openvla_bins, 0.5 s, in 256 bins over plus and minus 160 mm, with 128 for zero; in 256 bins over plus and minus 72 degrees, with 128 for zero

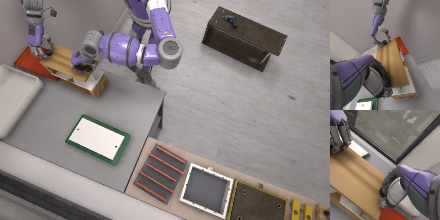R -581 -293 876, -3 35 94, -31 89 -34, 43, tips 15 18 124, 21 75 125, 4 76 125, -13 77 121. L -376 -208 850, -2 35 94, 100 10 -1, 44, tips 15 -17 124, 21 -76 126, 4 -76 125, -13 -76 121. Base. Camera 1721, 3 -35 -94

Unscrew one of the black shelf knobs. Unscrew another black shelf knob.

126 129 127 125 162 219 112 128 129 128 128 127 128 128 127 128 128 128 128 129 130 128 125 162 219 114 128 126 128 128 130 128 128 130 128 128 129 128 128 128 128
